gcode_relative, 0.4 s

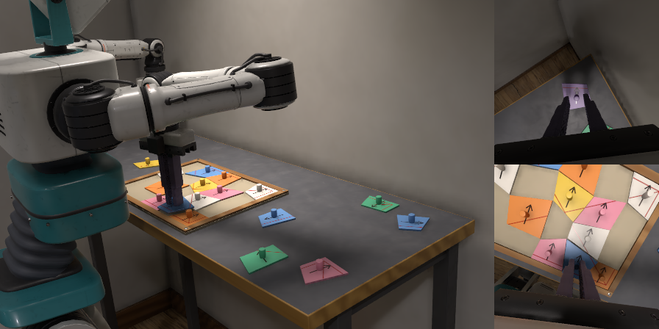R 263 -30 34, 0 0 -100, 36 -93 0, 11. L 521 574 42, 0 0 -100, 95 -31 0, 32. Base. Camera -228 -1142 515, 50 80 -33, 83 -55 -8

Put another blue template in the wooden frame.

T1 G91 G1 X0.0 Y0.5 Z-1.1 A0.0 B0.0 C0.0 S0.4
T2 G91 G1 X-0.3 Y0.2 Z-3.2
